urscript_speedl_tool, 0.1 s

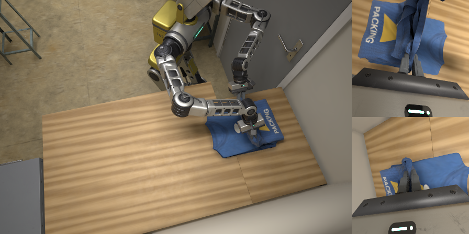R 411 1059 332, 36 86 -35, -92 27 -29, 8. L 370 1060 517, 19 80 -57, -97 5 -25, 10. Base. Camera 1223, 2 93 38, 100 -3 0

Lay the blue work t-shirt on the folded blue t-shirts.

speedl(in_tool([-0.021, 0.064, 0.038, -0.10, -0.04, -0.03]), a=5) # right
rq_move(242) # right
speedl(in_tool([-0.040, 0.065, 0.044, -0.10, 0.01, -0.01]), a=5) # left
rq_move(243) # left
set_base([0.000, 0.000, 0.00])
